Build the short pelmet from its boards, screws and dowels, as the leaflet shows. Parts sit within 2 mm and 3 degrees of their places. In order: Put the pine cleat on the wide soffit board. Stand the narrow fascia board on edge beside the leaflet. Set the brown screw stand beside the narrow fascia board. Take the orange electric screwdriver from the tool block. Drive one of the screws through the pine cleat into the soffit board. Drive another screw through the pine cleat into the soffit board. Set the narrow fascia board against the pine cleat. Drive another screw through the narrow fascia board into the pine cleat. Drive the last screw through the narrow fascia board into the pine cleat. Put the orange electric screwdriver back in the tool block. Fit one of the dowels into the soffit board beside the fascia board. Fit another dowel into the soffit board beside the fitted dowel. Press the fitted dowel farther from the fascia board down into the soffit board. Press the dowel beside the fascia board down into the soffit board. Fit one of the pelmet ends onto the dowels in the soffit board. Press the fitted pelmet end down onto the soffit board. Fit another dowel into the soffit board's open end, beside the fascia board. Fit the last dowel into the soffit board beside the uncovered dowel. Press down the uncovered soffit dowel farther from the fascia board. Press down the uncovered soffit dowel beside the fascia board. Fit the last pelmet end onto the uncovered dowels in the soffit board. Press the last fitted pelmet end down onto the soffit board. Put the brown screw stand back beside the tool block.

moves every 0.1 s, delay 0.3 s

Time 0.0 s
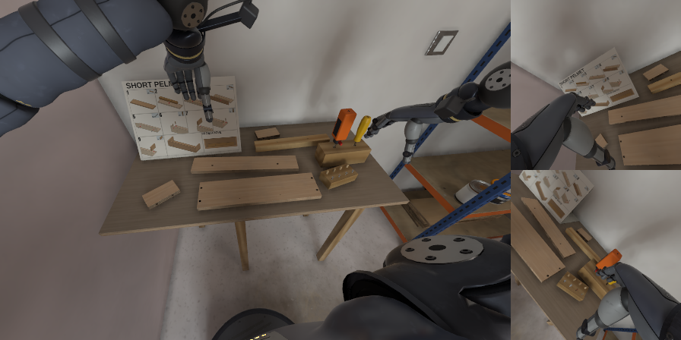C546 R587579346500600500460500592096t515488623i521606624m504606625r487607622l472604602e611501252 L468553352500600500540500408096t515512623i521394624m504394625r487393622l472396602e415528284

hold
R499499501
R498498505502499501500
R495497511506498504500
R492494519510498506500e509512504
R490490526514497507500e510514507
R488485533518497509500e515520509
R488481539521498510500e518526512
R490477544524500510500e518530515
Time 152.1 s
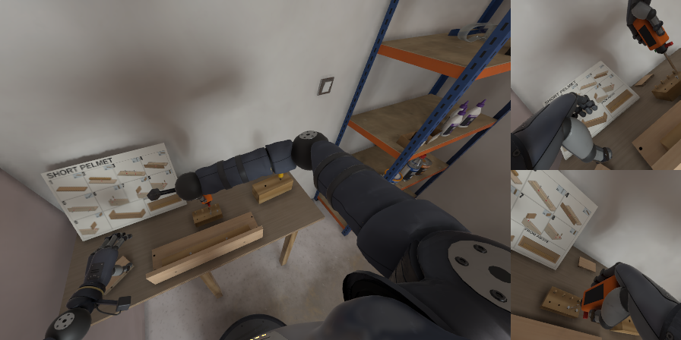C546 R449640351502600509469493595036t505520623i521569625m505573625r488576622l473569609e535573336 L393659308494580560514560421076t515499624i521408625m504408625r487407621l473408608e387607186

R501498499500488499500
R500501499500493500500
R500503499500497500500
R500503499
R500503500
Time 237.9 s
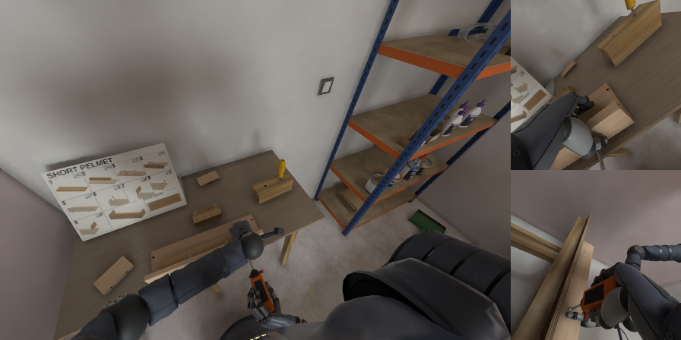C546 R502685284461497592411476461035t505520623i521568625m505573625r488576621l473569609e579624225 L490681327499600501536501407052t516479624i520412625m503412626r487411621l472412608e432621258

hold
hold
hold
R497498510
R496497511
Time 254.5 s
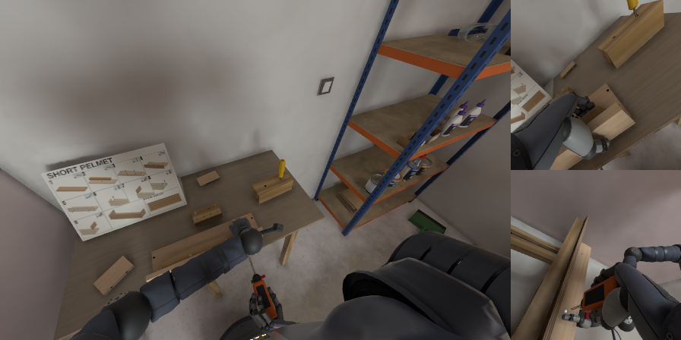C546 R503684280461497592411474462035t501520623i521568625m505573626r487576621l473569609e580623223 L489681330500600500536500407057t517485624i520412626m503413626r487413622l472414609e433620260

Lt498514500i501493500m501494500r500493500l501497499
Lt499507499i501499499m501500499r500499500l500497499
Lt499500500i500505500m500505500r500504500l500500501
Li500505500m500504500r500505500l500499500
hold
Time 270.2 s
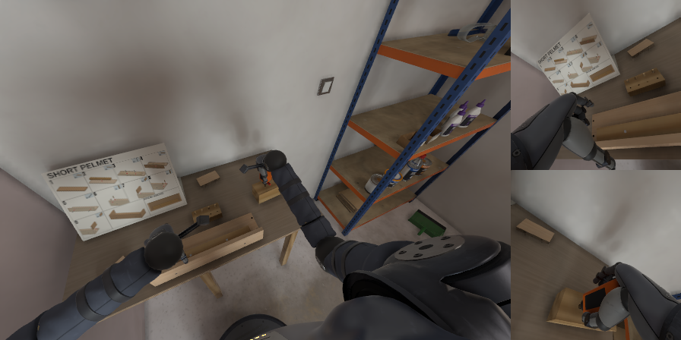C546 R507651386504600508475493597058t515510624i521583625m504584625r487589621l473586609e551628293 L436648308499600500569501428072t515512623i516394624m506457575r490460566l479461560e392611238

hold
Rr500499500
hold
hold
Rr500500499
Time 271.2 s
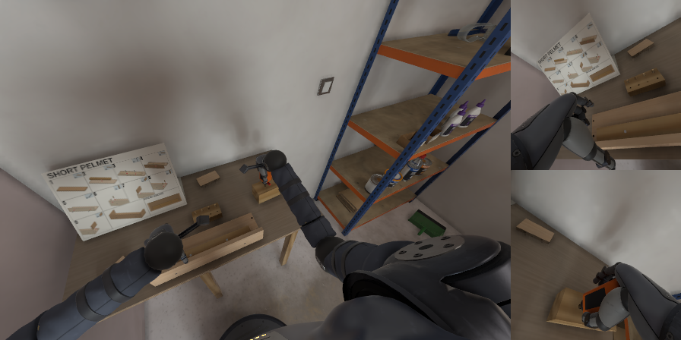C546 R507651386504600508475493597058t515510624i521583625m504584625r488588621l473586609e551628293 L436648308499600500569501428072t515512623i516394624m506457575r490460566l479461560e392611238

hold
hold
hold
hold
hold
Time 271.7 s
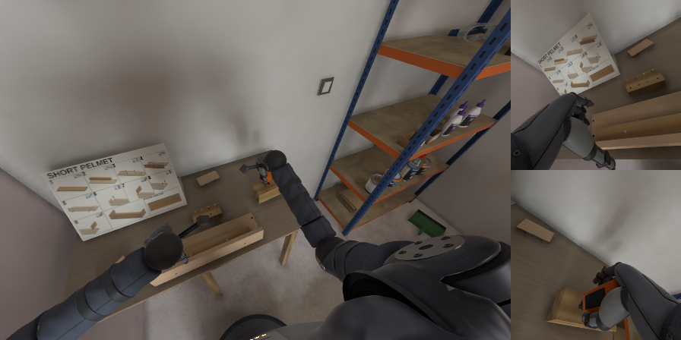C546 R507651386504600508475493597058t515510624i521583625m504584625r488588621l473586609e551628293 L436648308499600500569501428072t515512623i516394624m506457575r490460566l479461560e392611238

R501492499 L500501505500503500500t500488502i499506502
R501480499r500500501 L499503510500508500500t500484501i499512502
R500470500 L499506514500512500500t500485498
R500466499r500497500 L499507517500516499500t500489493i500511498
R500464498r500495500 L498508520500518499500t500489486i500509492
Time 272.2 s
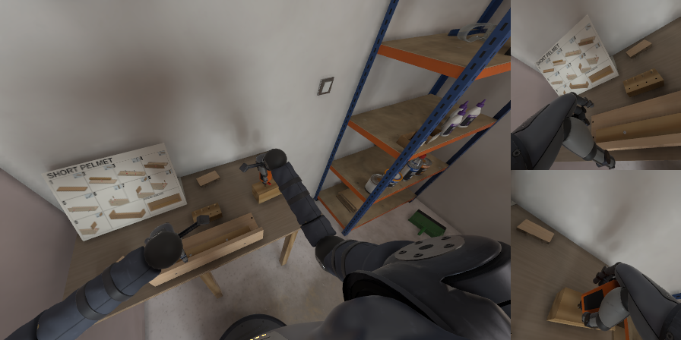C546 R507647385504600507475494597058t515510624i521583625m504584625r488588621l473586609e550628294 L435649310499600500565501424060t515503625i515400625m506457575r490460566l479461560e391611238

R501465494 L498508521500518500500t501490485i501511486
R505472479501500500500r500498500 L499508521500518500500t501488488i501511484e492489505
R508480462502501501500 L499507521501518500500t501488494i501510489
R508487451503502501500 L499507520501518500500i501511495
R503491450505502501500 L499507519500518500500t501490500i501510499
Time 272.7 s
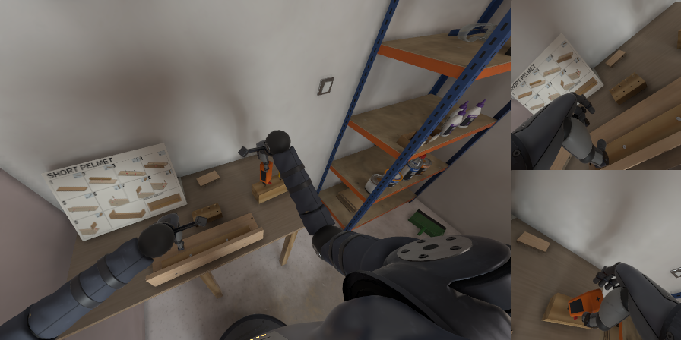C546 R508629381504600508475493597058t515510624i521583625m504584625r488584622l473586609e550625298 L435654321500600499537500407031t516484608i516420613m506457575r490460566l479461560e387606240

R485495467509504503500e506510476 L499507520500518499500t500496500i500503499
R466499489513507505500e501504489 L499508521500518499500t501493497i502508496m500500497r500499498l500499498
R456504508514507505500e496498504 L498509522501518500500t500502500i500505500m500499500r500499500l500499500
R454507520513506504500e492494515 L498509522500518500500t500502500i500504501
R457512524511505504500e487494516 L499509521500518499500t500501501i500501502m500500501r500500501l501500501
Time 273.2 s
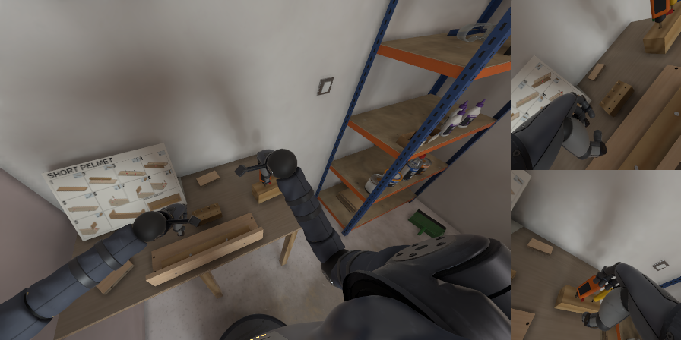C546 R502624363500597523483477596058t515510624i521583625m504584625r488584622l473586609e553631286 L434658333500600499502499400013t517472606i517431606m506457574r490460566l479461559e385601245

R462517522509504504500e487494514 L500508521500518499500t500497499i500504499
R472519516506502502500e493494512 L499507520500518500500t501487495i502513494m500500497r500500497l501500498
R483517511503501501500e495496507 L499507520501519500500t500498499i500502499m500500501r500501500l500501500
R492511506e497499502 L499508520501519500500t500502502i499496502m500500501r500500501
L499508521500518500500
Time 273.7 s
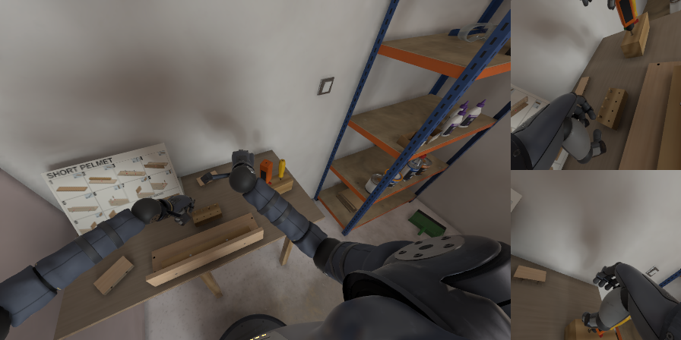C546 R481631374498591541493459591058t515510624i521583625m504584625r488584622l473586609e548628293 L434663344500600499468499405006t517469605i518439606m506457573r490459566l479460559e387595254

L499510520500517500500t500503502i499496502
L500513517501516500500
L500518509500510500500
L500520503
L500513500
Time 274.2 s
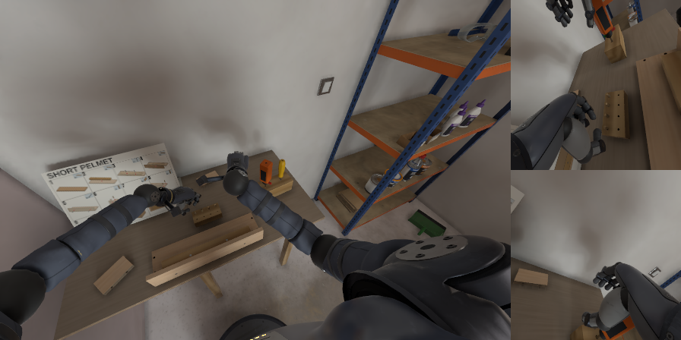C546 R479633376497591542494458591058t515510624i521583625m504584625r488584622l473586609e547628294 L433668355500600500439500421009t517470606i518436608m506457574r490460566l479461560e397595265

L500504499
hold
hold
L500505501501501500500
L500510501
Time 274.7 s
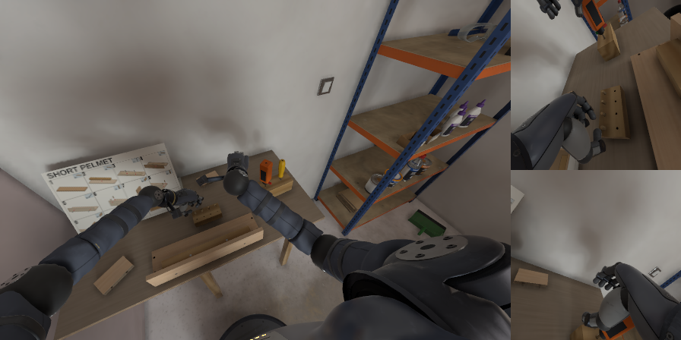C546 R479633376497591542494458591058t515510624i521583625m504584625r488584622l473586609e547628294 L433674356500600499437500423009t517470606i518436608m506457574r490460566l479461560e402598267

L501512500
L501510500
L500509501
L500508500
L500505499
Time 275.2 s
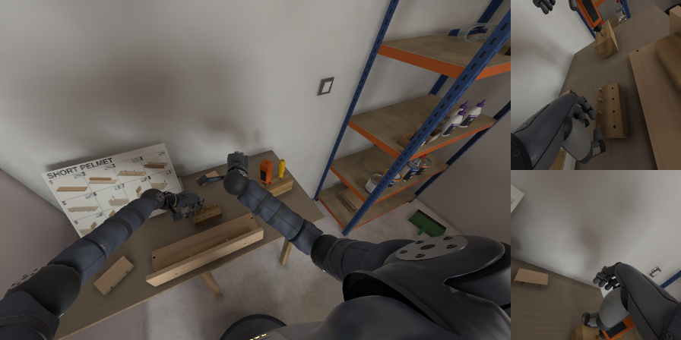C546 R479634376497591542494458591058t515510624i521583625m504584625r488584622l473586609e547628294 L434679356500600500436500423009t517470606i518436608m506457574r490460566l479461560e405600267

L500502500
hold
hold
Lt500496500i500504500
Lt500495500i500505500
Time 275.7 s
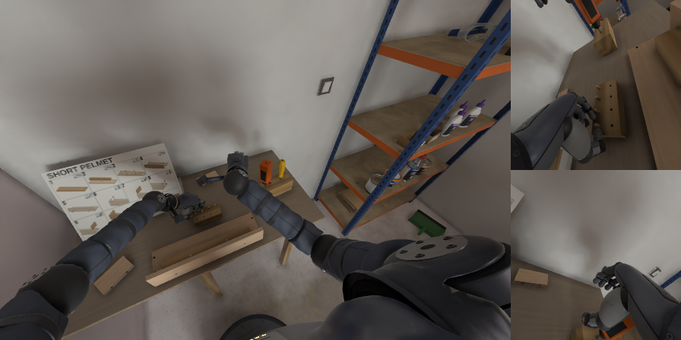C546 R479634376497591542494458591058t515510624i521583625m504584625r488584622l473586609e547628294 L434681356500600500436500423009t517470606i518436608m506457574r490460566l479461560e407601268

Li501505500
Li501505500
Li501505500
Lt500499500i500505500
Lt500498500i500505500
Lt500501500i500501500
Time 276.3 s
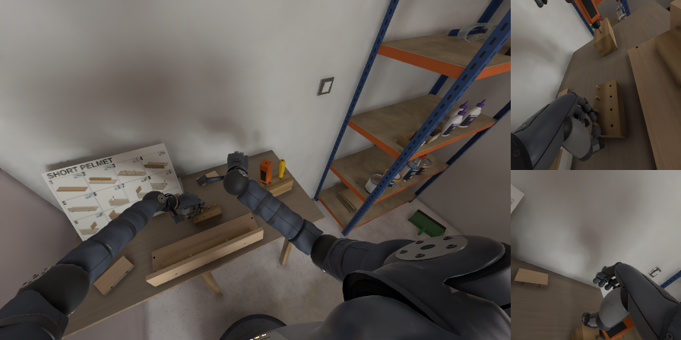C546 R479634376497591542494458591058t515510624i521583625m504584625r488584622l473586609e547628294 L434681356500600500436500423000t517465607i519443608m506457574r490460566l479461560e407601268

Lt501499498i501502498m500500499r500500499l500499499
Lt501497497i501503497m500500497r500500497l501500497
hold
Lt500496499i500504499m500500497r500500497l501499497
Lm500500497r500500497l501499497
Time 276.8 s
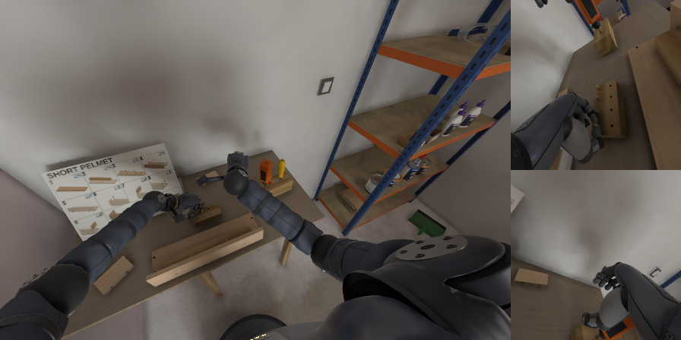C546 R479634376497591542494458591058t515510624i521583625m504584625r488584622l473586609e547628294 L434681356500600500436500423000t518465605i519446607m506457572r490460565l479461558e407601268

Lm500500497
Lm500500497r500500497l500500498
hold
Lm500500497r500499497l500499498e501504498
Le504509495
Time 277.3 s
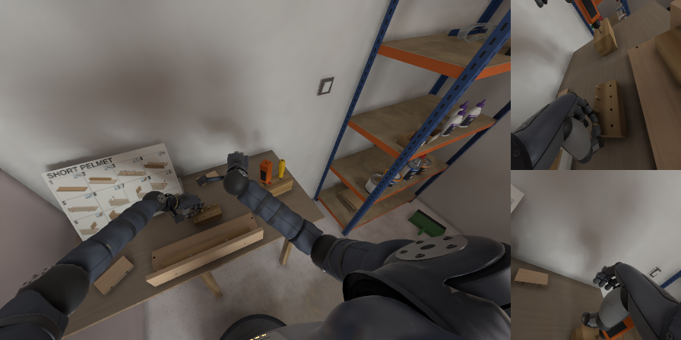C546 R479634376497591542494458591058t515510624i521583625m504584625r488584622l473586609e547628294 L434681356500600500436500423000t517465606i519446608m506457568r490460561l479460554e407601268

Le507512494
Lm500499498r500499499e509512494
Le510512495
Le511511495
Le513511496
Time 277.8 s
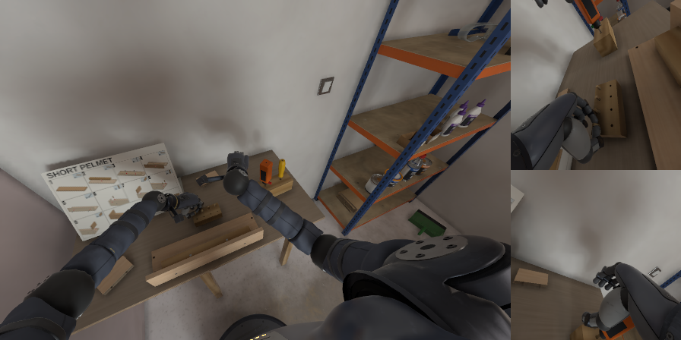C546 R479633376497591542494458591058t515510624i521583625m504584625r488584622l473586609e547628294 L434681356500600500436500423000t517465606i519446608m507456565r490459558l479459552e410606266

Le514510497
Le514509497
Le514509498
Le515508498
Le515507499
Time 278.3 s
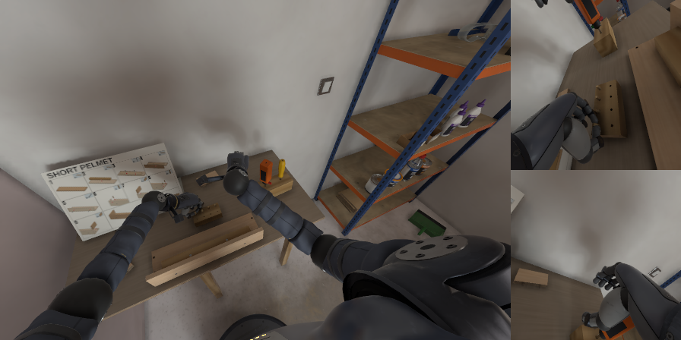C546 R479633376497591542494458591058t515510624i521583625m504584625r488584622l473586609e547628294 L433681356500600500436500423000t517465606i519446608m507455564r490458558l479459552e417612264

L500500500
hold
hold
L500496500
L500492500
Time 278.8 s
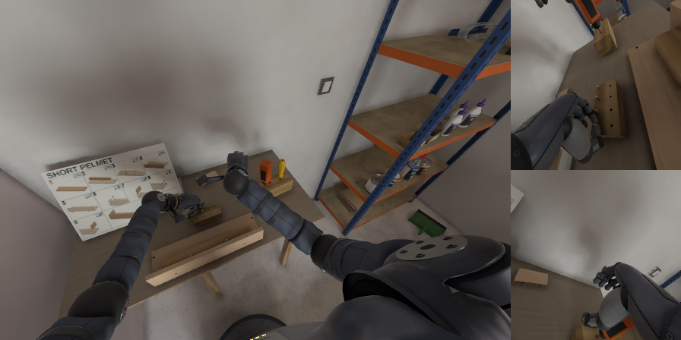C546 R479633376497591542494458591058t515510624i521583625m504584625r488584622l473586609e547628294 L433681356500600500436500423000t517465606i519446608m507455564r490458558l479459552e422614263

L500490500
L500489499
L500484499
L497480497500498500500
L487478487501494500500e491512479
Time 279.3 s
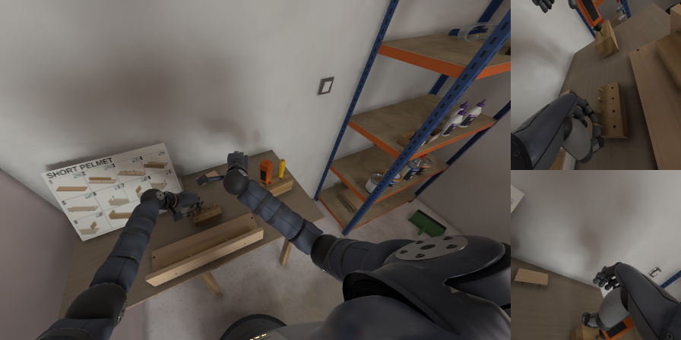C546 R479633376497591542494458591058t515510624i521583625m504584625r488584622l473586609e547628294 L433676356500600500436500423000t517465606i519446608m507455564r490458558l479459552e421615262

L477479475502490499500e480516464
L473487463502490499500e471515454
L474496455501492499500
L474500453501493498500
L474500454501493499500
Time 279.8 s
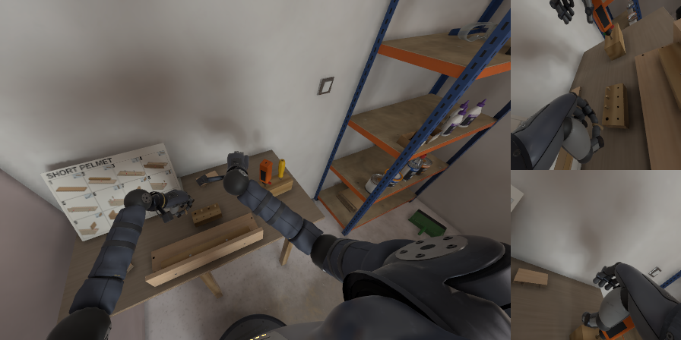C546 R479633376497591542494458591058t515510624i521583625m504584625r488584622l473586609e547628294 L425666346500600503446503416000t517465606i519446608m507455564r490458558l479459552e412621247

L475501454500493499500
L476501454500493499500
L478502453501493499500
L483505452501494499500
L494514455
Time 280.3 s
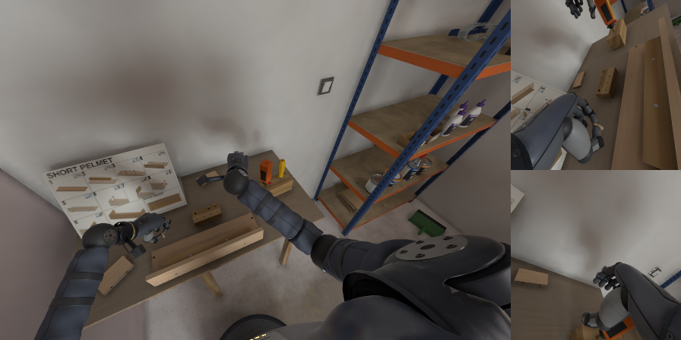C546 R479633376497591542494458591058t515510624i521583625m504584625r488584622l473586609e547628294 L410666318502600505459506409000t517465606i519446608m507455564r490458558l479459552e403625219

L504522463500498500500
L505525478
L502523493
L500514500
L500505501
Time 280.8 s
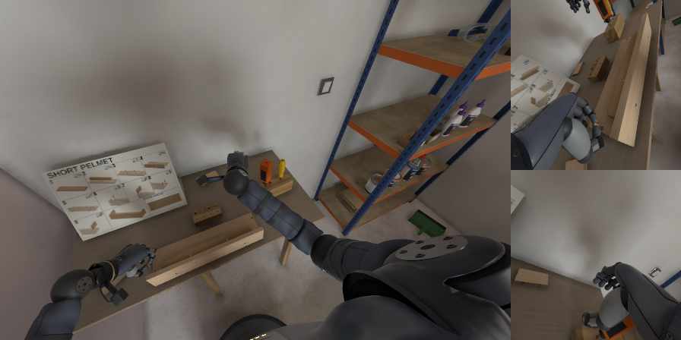C546 R479633376497591542494458591058t515510624i521583625m504584625r488584622l473586609e547628294 L408675300502600507464507407000t517465606i519446608m507455564r490458558l479459552e403624197

hold
hold
L501503500
L501507500
L501508500500500501500
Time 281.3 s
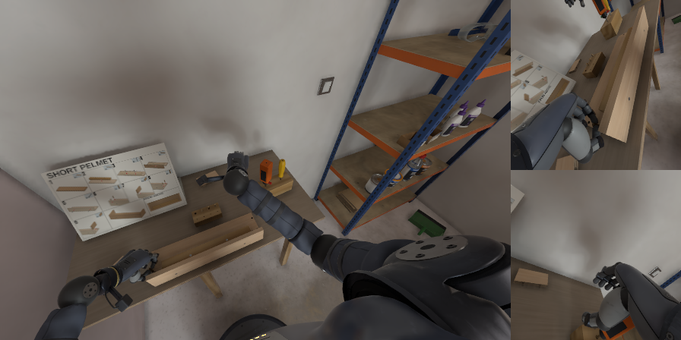C546 R479633376497591542494458591058t515510624i521583625m504584625r488584622l473586609e547628294 L408678299502600506464507407000t517465606i519446608m507455564r490458558l479459552e404625197

L501506500
L500504500
L500503500
L500502500
L499502501
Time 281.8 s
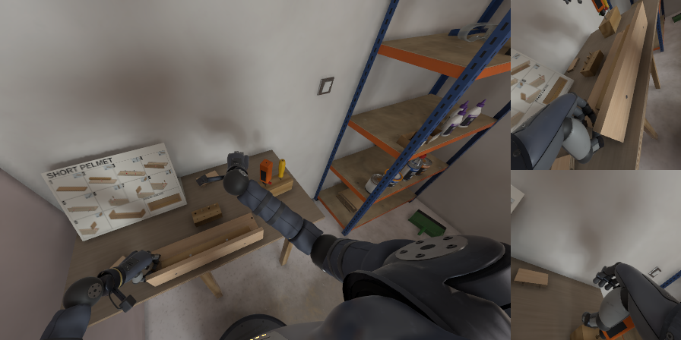C546 R479633376497591542494458591058t515510624i521583625m504584625r488584622l473586609e547628294 L408682299501600506464506407000t517465606i519446608m507455564r490458558l479459552e405625197

L499501500
hold
L501499499
hold
L501500500
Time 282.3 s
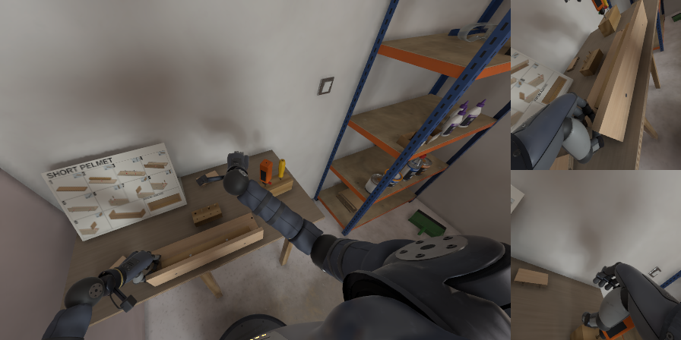C546 R479633376497591542494458591058t515510624i521583625m504584625r488584622l473586609e547628294 L408683300501600506464506407000t517465606i519446608m507455564r490458558l479459552e405625197

hold
hold
L499501500
L499502500
L500502500
hold
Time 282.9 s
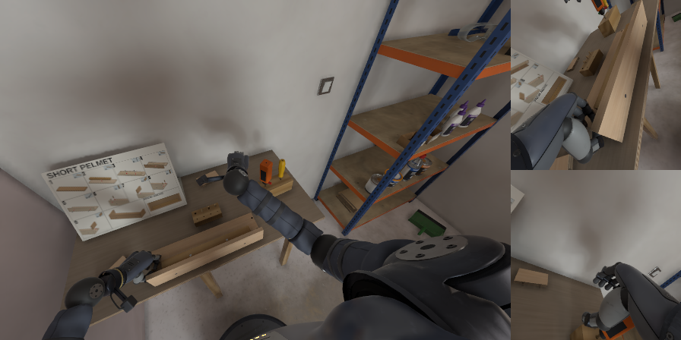C546 R479633376497591542494458591058t515510624i521583625m504584625r488584622l473586609e547628294 L408683299501600506464506407000t517465606i519446608m507455564r490458558l479459552e405625197

hold
Lt500498499
Lt500499500i500501500
Lt500501500i500499500
Lt500502500i500498500
Lt500503500i499496500
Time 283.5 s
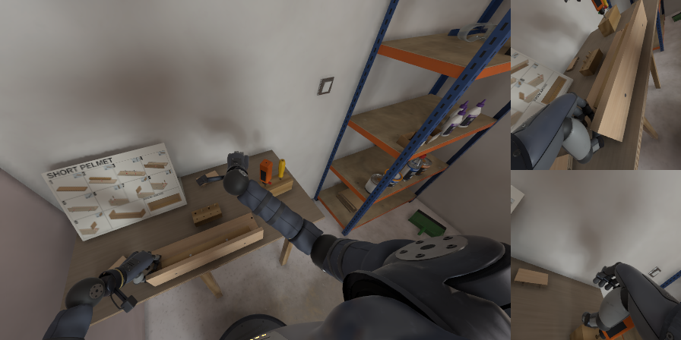C546 R479633376497591542494458591058t515510624i521583625m504584625r488584622l473586609e547628294 L408683300501600507464507407000t517465606i519446608m507455564r490458558l479459552e405626197

Lt500505502i499495500
Lt500505501i499492500m500501505r500500502l500500502
Lt500501500m500500506l500501503
Lm500500506r500501506
Lm500500506
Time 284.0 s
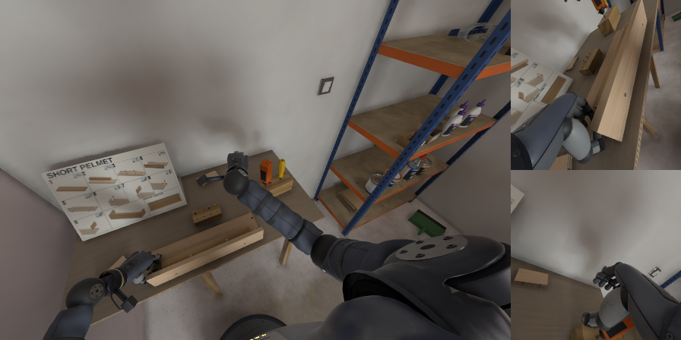C546 R479633376497591542494458591058t515510624i521583625m504584625r488584622l473586609e547628294 L408683299501600506464506407007t517470607i518440608m507456565r490458558l479459553e406626197

Lr500501505l500500502
Lr500500502l500500502
Lr500500502
Ll500500502
hold
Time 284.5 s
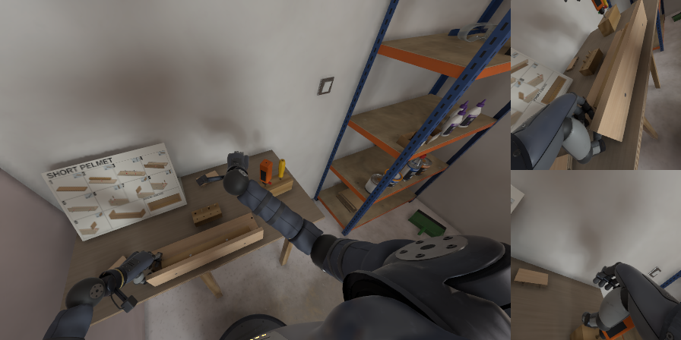C546 R479633376497591542494458591058t515510624i521583625m504584625r488584622l473586609e547628294 L408683300501600506464506407008t517469607i518436608m507456574r490459565l478460557e406626197

L500499500t500501500
L500494500m500500501l500500501
L500488499e500499498
L500481499e499498497
L501474501500501500500l501501501
L502469509499504500500
L506468518499506500500
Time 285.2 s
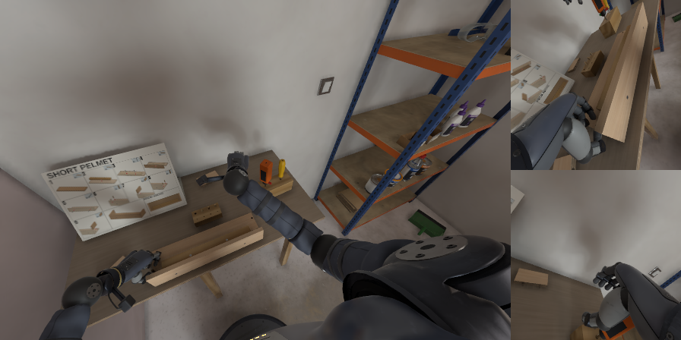C546 R479633376497591542494458591058t515510624i521583625m504584625r488584622l473586609e547628294 L408678299501600506464506407009t517470606i518436608m507456574r490459566l478460559e405625196

L513478530498507500500
L520490540498507500500
L523496544499506501500
L524498544499505501500
L524499543499505500500
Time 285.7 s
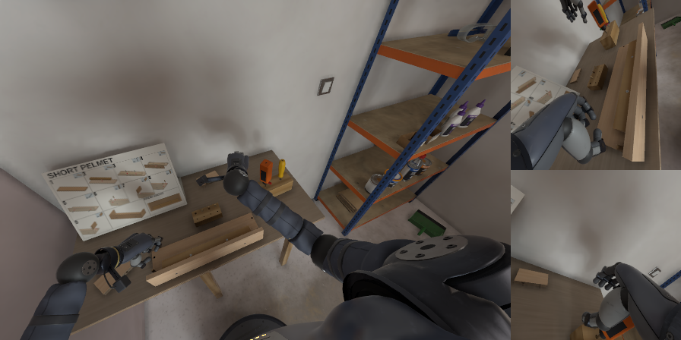C546 R479633376497591542494458591058t515510624i521583625m504584625r488584622l473586609e547628294 L414666312502600504455504411009t517470606i518436608m507456574r490459566l479461560e402625211

L523499543500505500500
L523499543500505501500
L524499543499505501500
L524501543499506500500
L524504542500506500500
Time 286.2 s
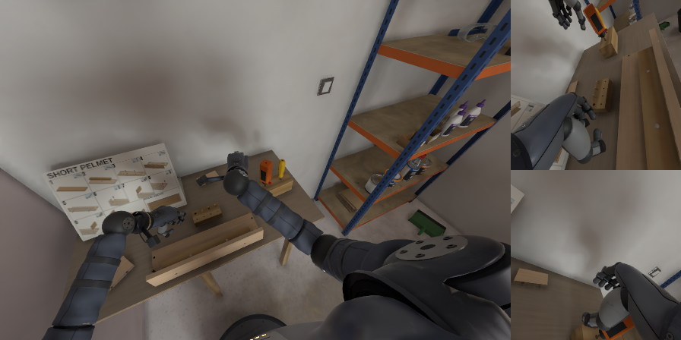C546 R479633376497591542494458591058t515510624i521583625m504584625r488584622l473586609e547628294 L427665336501600502446502416009t517470606i518436608m507456574r490459566l479461560e409624238

L522508539500505500500
L519513532500505501500
L511517519
L504519506
L500512499
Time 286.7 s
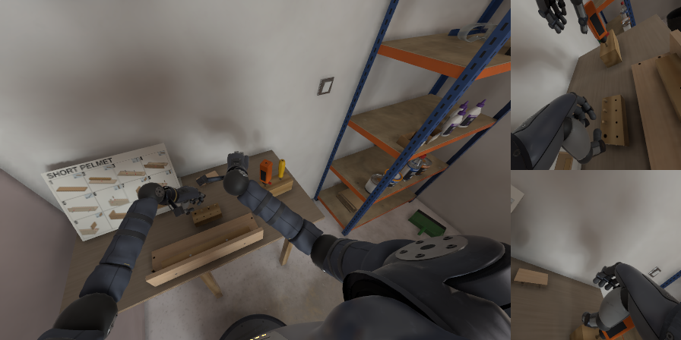C546 R479634376497591542494458591058t515510624i521583625m504584625r488584622l473586609e547628294 L439669358500600500437500422009t517470606i518436608m507456574r490459566l479461560e420614262

L499504498
L499501499500500500500
hold
hold
L500505500
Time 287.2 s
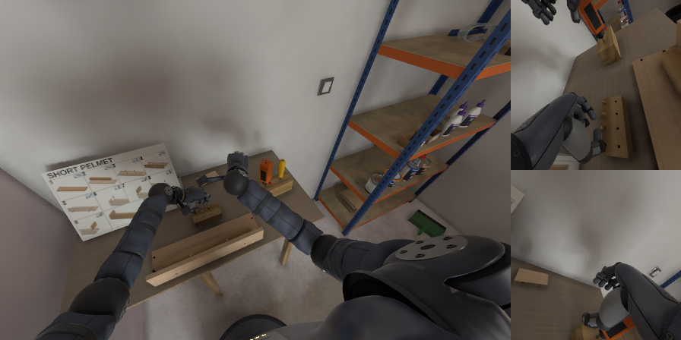C546 R479633376497591542494458591058t515510624i521583625m504584625r488584622l473586609e547628294 L440674359500600500436500423009t517470606i518436608m507456574r490459566l479461560e423613265

L500510500
L500511500
L500510501
L501509501
L501507500
